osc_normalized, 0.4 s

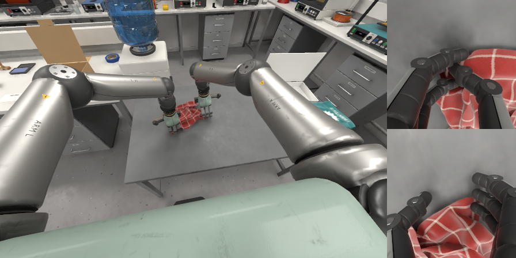R 680 -190 801, 0 -14 -99, -100 1 0, 55, tips 0 -37 145, 23 36 147, 0 36 147, -23 34 146. L 576 28 799, 1 0 -100, 97 25 1, 0, tips 0 4 144, 23 12 141, 0 -12 147, -23 8 141. Base. Head -10 55. Camera 126 -12 1429, 56 -10 -82, -17 -98 0

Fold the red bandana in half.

[-0.109, -0.132, -0.001, -0.006, 0.007, -0.002, 0.12, 0.000, 0.000, 0.000, 0.000, 0.000, 0.000, 0.000, 0.000, 0.000, 0.000, 0.007, 0.003, 0.000, 0.000, 0.000, 0.000, 0.000, 0.000, 1.00, 0.000, 0.000, 0.000, 0.000, 0.000, 0.000, 0.000, 0.000, 0.000, 0.000, 0.000, 0.000, 0.000, 0.000, 0.000, 0.000, 0.000]
